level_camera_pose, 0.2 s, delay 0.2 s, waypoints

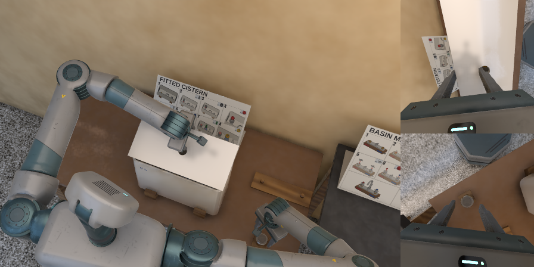R 308 1547 489, -1 100 0, -52 0 85, 74. L 5 1273 756, 15 91 38, -33 41 -85, 68. Base. Camera 1643, 3 85 52, 100 -4 0
R577887372499600500448500585074 L501818439515591538467541415068 B500500500

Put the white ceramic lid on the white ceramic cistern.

L501824439511594532466534412056
